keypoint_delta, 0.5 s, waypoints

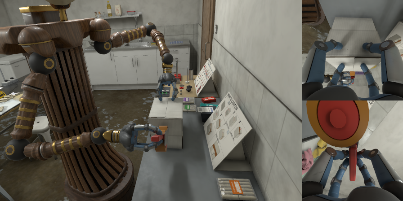R -5 525 701, 99 0 -15, -4 -98 -21, 23, tips 0 -22 177, 21 5 176, 5 21 176, -19 -4 175. L 70 568 1189, -8 85 -52, 79 37 49, 90, tips 0 55 179, 55 0 179, 0 -55 179, -55 0 179. Base. Camera 1544, -3 43 90, 100 7 0

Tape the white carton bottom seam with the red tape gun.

R502512503499486498500517502t503529479i468475475m477466475r532523476 L500506496496500505504507507t500500500i497497499m508501501r499505501 B500500500
